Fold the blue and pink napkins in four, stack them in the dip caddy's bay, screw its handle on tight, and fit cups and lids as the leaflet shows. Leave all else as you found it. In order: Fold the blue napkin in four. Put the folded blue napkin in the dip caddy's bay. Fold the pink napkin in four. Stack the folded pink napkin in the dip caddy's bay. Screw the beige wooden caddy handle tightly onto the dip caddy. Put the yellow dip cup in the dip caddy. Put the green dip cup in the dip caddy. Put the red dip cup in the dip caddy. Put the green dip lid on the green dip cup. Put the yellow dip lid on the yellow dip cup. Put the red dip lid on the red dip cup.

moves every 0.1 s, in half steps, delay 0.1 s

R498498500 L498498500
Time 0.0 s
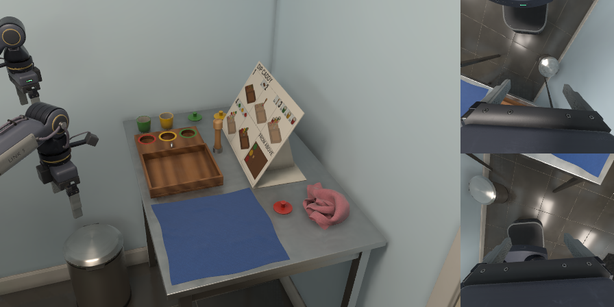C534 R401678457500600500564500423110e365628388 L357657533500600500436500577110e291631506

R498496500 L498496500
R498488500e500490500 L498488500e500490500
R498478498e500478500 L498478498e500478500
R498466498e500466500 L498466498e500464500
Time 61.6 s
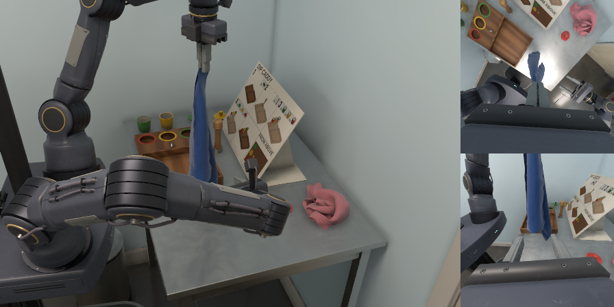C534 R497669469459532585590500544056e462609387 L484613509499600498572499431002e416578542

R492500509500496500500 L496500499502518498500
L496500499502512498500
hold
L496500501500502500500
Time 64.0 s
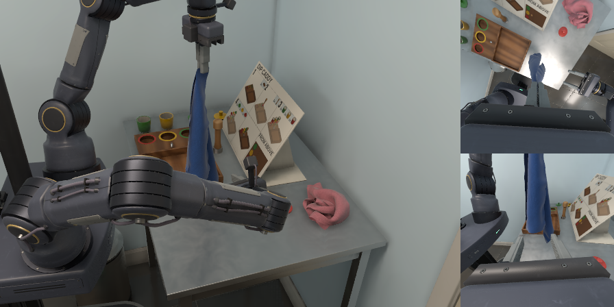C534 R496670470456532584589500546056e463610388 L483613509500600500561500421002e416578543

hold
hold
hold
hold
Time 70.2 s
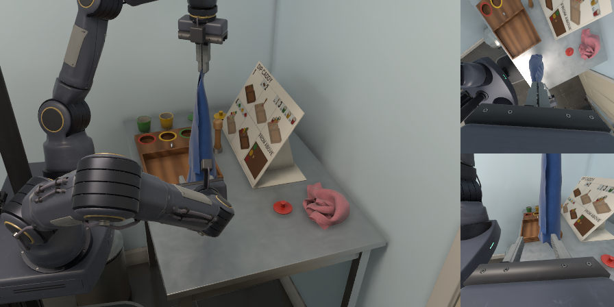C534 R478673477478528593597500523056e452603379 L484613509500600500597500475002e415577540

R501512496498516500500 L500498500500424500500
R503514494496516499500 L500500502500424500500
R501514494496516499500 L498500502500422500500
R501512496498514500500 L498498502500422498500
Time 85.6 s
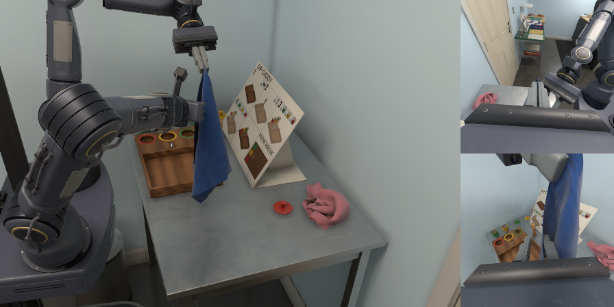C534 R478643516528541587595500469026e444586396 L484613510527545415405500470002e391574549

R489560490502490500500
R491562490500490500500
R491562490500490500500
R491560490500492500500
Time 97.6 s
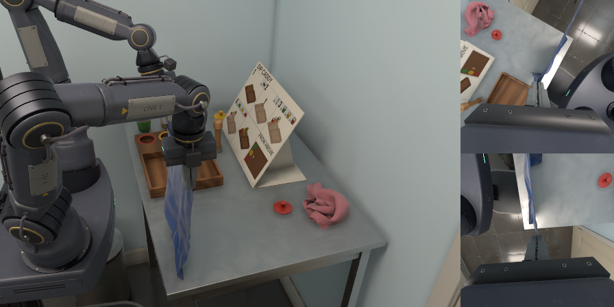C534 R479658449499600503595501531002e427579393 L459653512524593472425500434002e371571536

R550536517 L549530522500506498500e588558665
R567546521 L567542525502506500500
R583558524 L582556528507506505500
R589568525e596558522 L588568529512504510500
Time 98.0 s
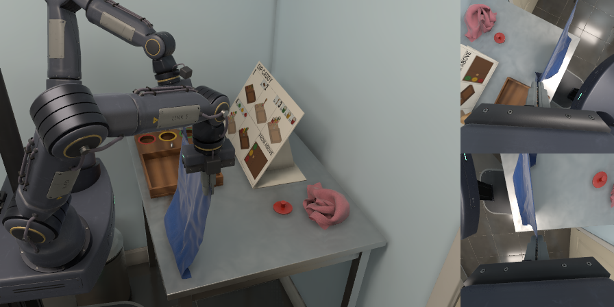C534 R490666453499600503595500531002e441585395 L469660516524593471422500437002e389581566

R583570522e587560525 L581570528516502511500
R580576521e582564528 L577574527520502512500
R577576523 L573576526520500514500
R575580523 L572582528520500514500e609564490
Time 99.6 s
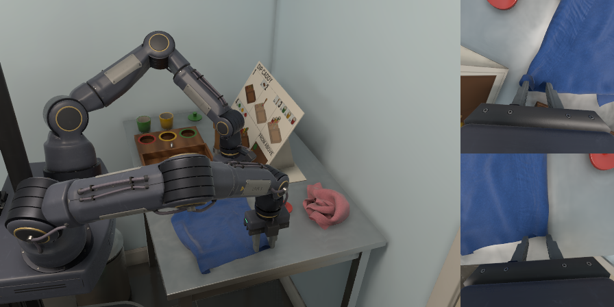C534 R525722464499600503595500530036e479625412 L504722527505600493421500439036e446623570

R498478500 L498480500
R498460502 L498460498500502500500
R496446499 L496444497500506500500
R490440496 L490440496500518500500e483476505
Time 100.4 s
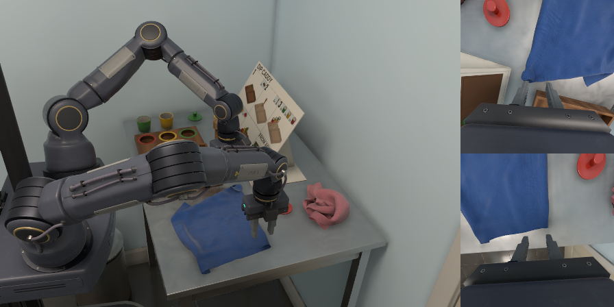C534 R523708463499600503595500531036e474615409 L502708526504600493409501458036e441616572

R468492486 L465492492504578501500e494506511
R466494486498500500500 L465494492504580501500e494506509
R466494486 L465494490504580499500e494506509
R468494486 L465494490504578499500e497504508
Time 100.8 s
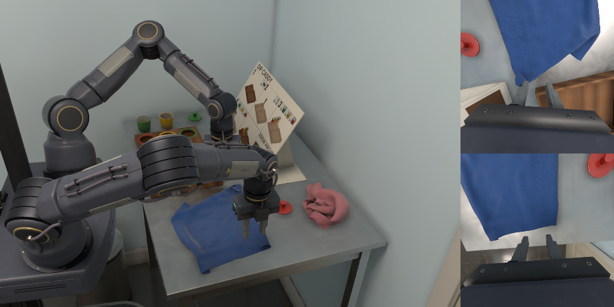C534 R517706460500600502595500531036e471611406 L495706525501600495401502510036e439616574

R468494486 L467496492506576499500e497504508
R466494486498500500500 L467494492506580501500e497506508
R467494488 L467494492504578501500e497506508
R468496486 L465496492504578501500e494504509
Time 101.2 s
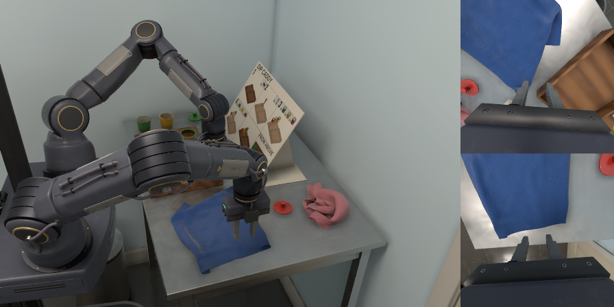C534 R510705457500600501595500531036e468607404 L489705523500600499421501561036e438616576

R468498486 L467498492502576500500e495504507
R468498486 L467498490502578500500e496508510
R465500488 L467500490502580500500e496510512
R467500488 L465502490500578500500e496512512
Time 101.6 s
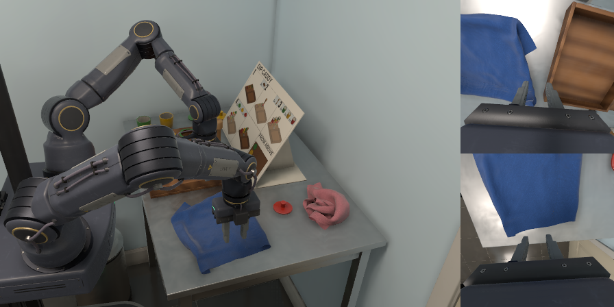C534 R504705455500600501595500531036e465604401 L482705521499600501465499594036e436617578

R467502488 L467502490500578500500e496512512
R468502486 L467502490500578502500e496512512
R468502486 L467502490500578502500e496512510
R468502486 L467502490500578502500e496512510
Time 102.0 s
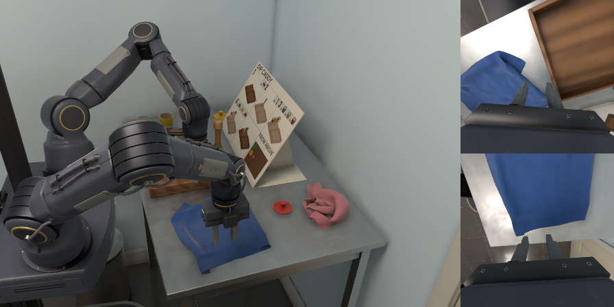C534 R497705452500600501595500531036e462601399 L475705519500600501521499598036e435619580

R467502488 L467502490500578500500e496510512
R465504488 L465504490500578500500e498512510
R467502488 L465502490500576500500e498512510
R471502489 L469502491500570502500e499512508
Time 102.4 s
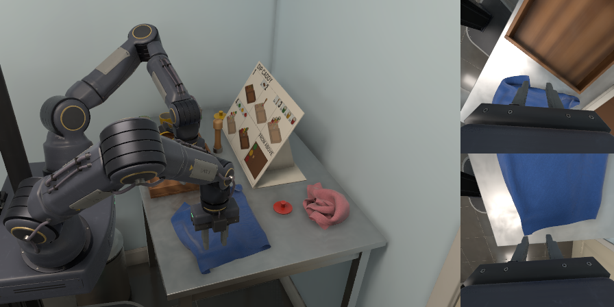C534 R491706450500600500595500531036e459598397 L469706518500600501570499572036e434621582

R473502489 L475502494500562502500e499510506
R479500492 L481500495500546500500e499508504
R487498496 L486498498500528500500
L492500499500512500500
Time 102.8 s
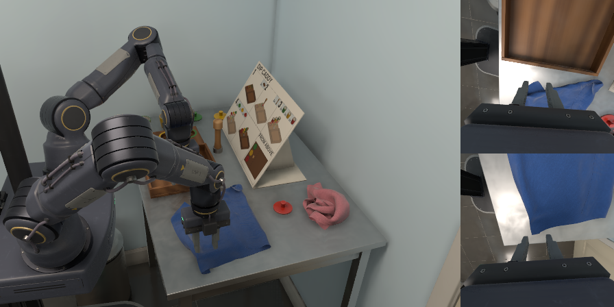C534 R486707448500600501595500531036e456597396 L464706516500600501594500535036e434623583

R498500498
hold
L498498500500500500500
hold
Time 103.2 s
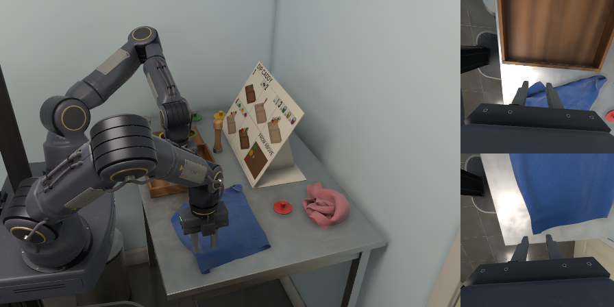C534 R485707448500600500595500531036e456596396 L463706516499600501595500530036e434623584

hold
hold
hold
L500500498
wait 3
R502504502 L499504496500510500464
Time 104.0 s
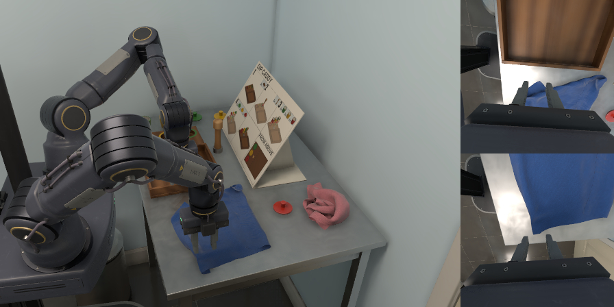C534 R485707448500600500595500531036e456596396 L463707516499600501595500530036e434623583

R507510505 L499510492500520500500
R514520511 L502520490500532500500
R518524513 L502526488498542500500
R520526514 L500528486498548500500e519532497
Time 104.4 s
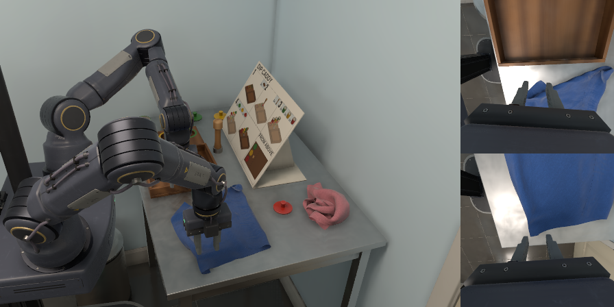C534 R488710449500600500595500531036e459598397 L464710514499600501599500514036e436625583

R520526514498500498500 L500526486500548500500e521532495
R520528514 L500528486500548500500e521532493
R520528515 L500528486500546500500e519528493
R520526514 L502528486498544498500
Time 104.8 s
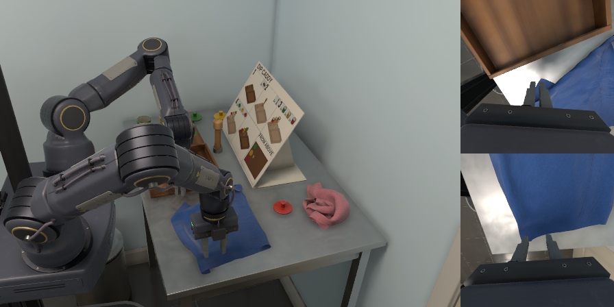C534 R492716452500600500595500530036e464603401 L464716511499600500598501479000e440632582

R518526511 L502526486498542498500
R513526508 L504526488500530500500
R505524505 L506524489500516500500
R500520502 L508522491
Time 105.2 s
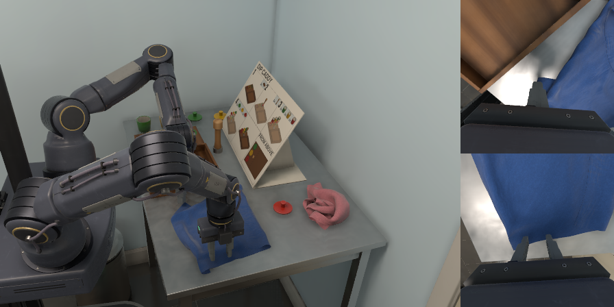C534 R496721454500600500595500530036e469608404 L465721509500600500590500456000e444636580

R498518500 L507518495
R500512500500500500500 L504512499
R502508500 L500506498500498500500
R509504506 L494504501500488500500e499510504
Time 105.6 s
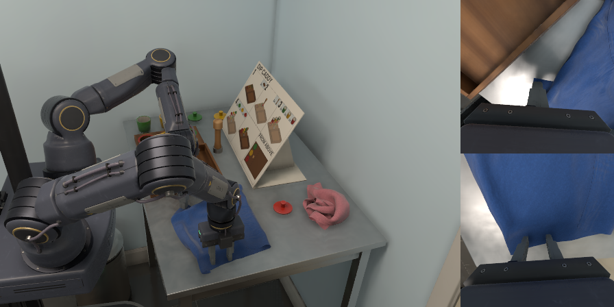C534 R496725454500600500595500531036e471611405 L467725508500600500589500454000e446639578

R521504510 L489504504500478500500
R532504514 L482504509500468500500
R536504514 L480504513500462500500
R538504515e515528507 L476504512500460500500e488502512
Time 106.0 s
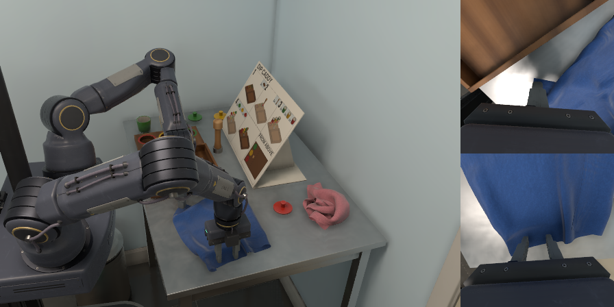C534 R501725456500600500595500530036e472612406 L465725509500600500595500470000e445639579

R536502514e515528507 L476502508500464502500e490504511
R531490511 L479490507500470502500e491498507
R517476505 L487476504500478500536
R493456495 L496456501500486500500
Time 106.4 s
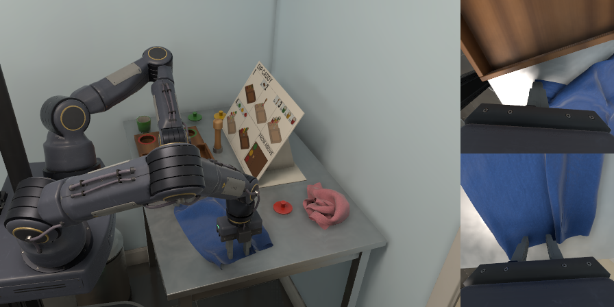C534 R508724459500600500595500530036e475616408 L461724511500600500600500493000e443639582

R467444480 L505444497
R446440469 L513440494500496500500
R439444463 L517444493500496500500e495472493
R446454469 L517454495e497482495
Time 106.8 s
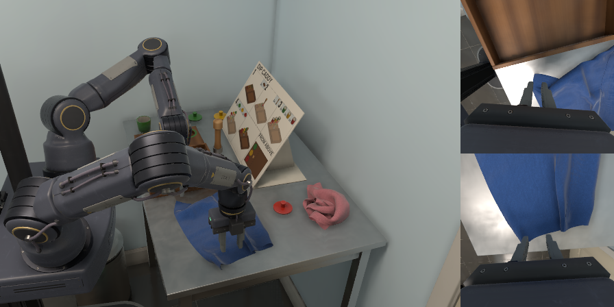C534 R501713455501600500595500531036e469608403 L463713510500600499600500498023e441631581

R459466477 L513466496500498500500e499488496
R478482488 L504482499
hold
hold
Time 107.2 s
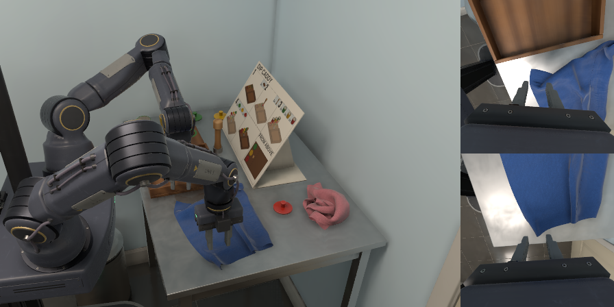C534 R494707451501600500595500531036e461600399 L465707509500600500600500499036e440628581

hold
hold
R492508513513494506520 L498508500500502500496
R487518528526488515500 L496518499
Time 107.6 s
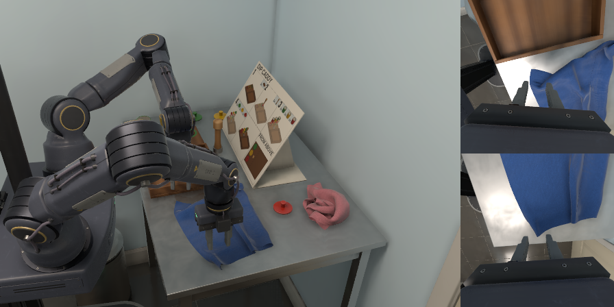C534 R494707451500600500595500531036e461600399 L465707509500600500600500499036e440628581

R480528545543480523500 L494532499502506500500
R474534558556474528500 L490540498502508500500
R471536564564472531500 L490544498500508498500
R471532562564474531500e532654430 L490542498500508498500e510532502
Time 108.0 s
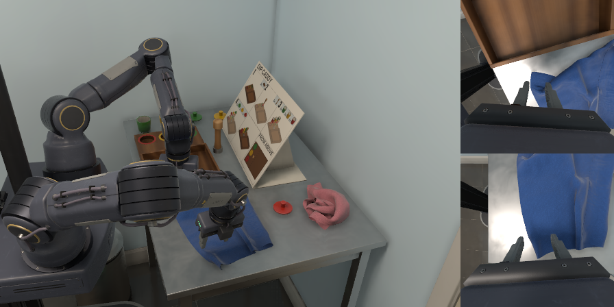C534 R490713461481594530589504546056e466613389 L464714509499600500600501495032e442631580

R478530549557478526500e523648449 L494540499500508500500
R487530530543484519500e513622470 L500534500
R497528508526492513500 L508528499500502500500
R505524493513498508500 L510520500
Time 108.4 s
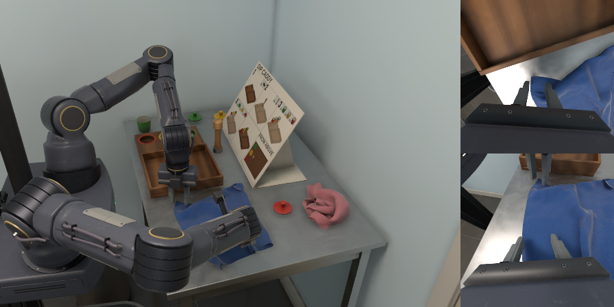C534 R487720470460573556581500558056e471640379 L464722509500600500600500491032e444637580

R512516480 L509514497
R516508476 L506508499
R518502475500500500500 L502506500
R518500475 L502504500
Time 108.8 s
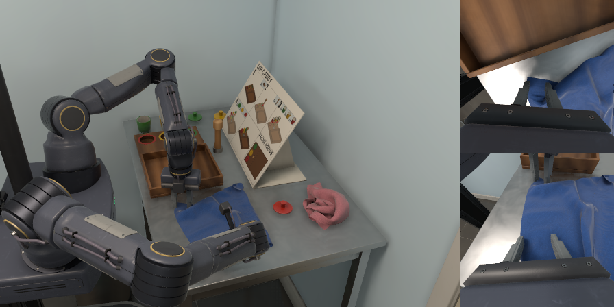C534 R490723466458570558581500559056e470647376 L466725509500600500600500490032e445639579

R519500473
R519500471
R521500473496500497500
R519502473493500495500
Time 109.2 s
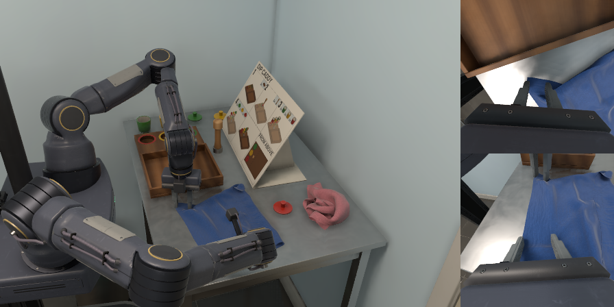C534 R494723460458569558581500559056e470648375 L466725509500600500600500490032e445639579

R518502475486500489500
R516504474477500482500
R511508482462500471500
R506510489447500463500
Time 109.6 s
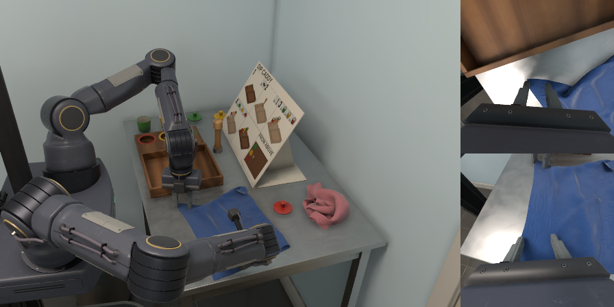C534 R497723455464579550581500558056e469643376 L466725508500600500600500490032e445639579

R501512494438500457500e514388584
R501512496437500455500e515394606
R499510496447500463500
R499506496460500471500
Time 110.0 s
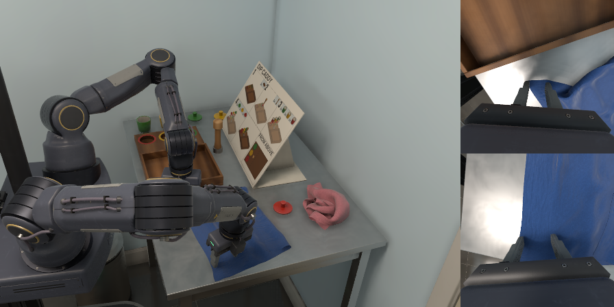C534 R498724455490599513581500559056e471622390 L466725508500600500600500490032e445639579

R499504496478500484500
hold
hold
hold
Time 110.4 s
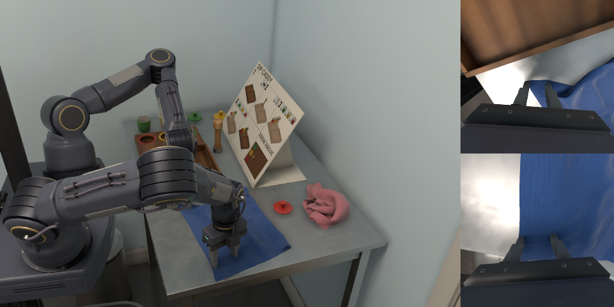C534 R498725454500600501581500558056e472614401 L466725508500600500600500490032e445639579

hold
R498494498 L497496504
R497486495498502500490 L498488502502496500504
R496480489500508500490 L502482500500484500500
R493482479500516498480 L507480497500470500500
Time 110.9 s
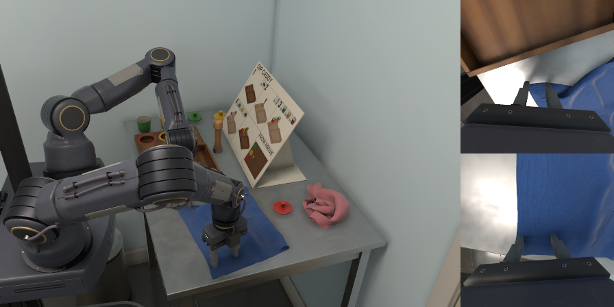C534 R498723454500600500582501558056e471613401 L466724509500600501600500492032e445638579

R493488466500522498500 L511486498500458500500e500498500
R492498460498526500500 L511494496500452500500e505504495
R496508465498522500500 L509506495500456500500e507510495
R496516475500516500500 L507514497500468500500
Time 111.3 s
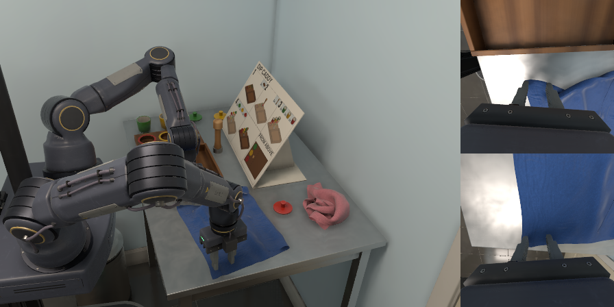C534 R497722447500600499590500544036e468610398 L468721508500600500598500522036e445637579

R496520487 L502520498500484500500
R497518493500504500500 L500518500
R498510500 L498512500
R498506500
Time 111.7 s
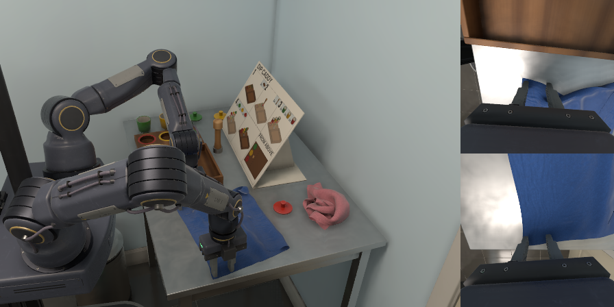C534 R497725445500600500592500539036e468611397 L469725508500600500595500532036e447639578

L498504502500500500500
R498506500500500500490 L498504500500500500490
R498506502500500500490 L498504500500500500490
R498506502500500500490 L498504498500500500490
L498504500500500500490
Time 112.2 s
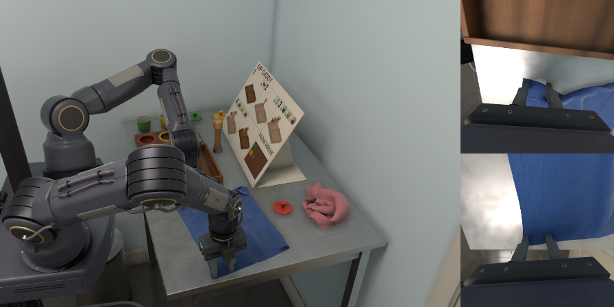C534 R497725445500600500592500539035e468611397 L469725508500600500595500532028e447639578

R498506500500500500490 L498504502502500500490
R496506499500500500490 L498504502502500500491
R496506499500500500492 L498504500500500500492
R498506500500500500492 L498504502
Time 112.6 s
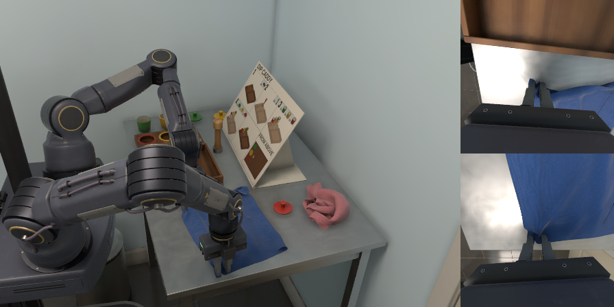C534 R497725445501600500592500539016e468611397 L469725508500600501595500533008e447639577

R498506500500500500495 L498504502500500500495
hold
L498504502
R498506498
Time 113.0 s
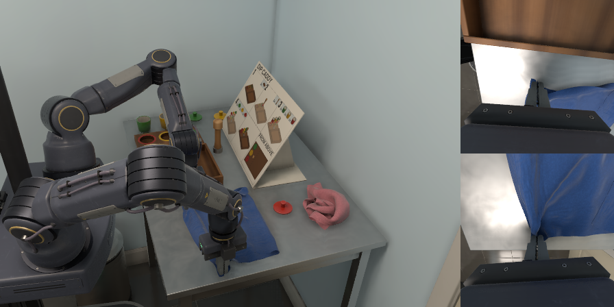C534 R497725445501600500592500538002e468611397 L469725508500600500594500533002e447639577

hold
R498506500500500500504 L498504502500502500504
L498502502
R498502500 L498500502
R496496499 L498494502502500500500
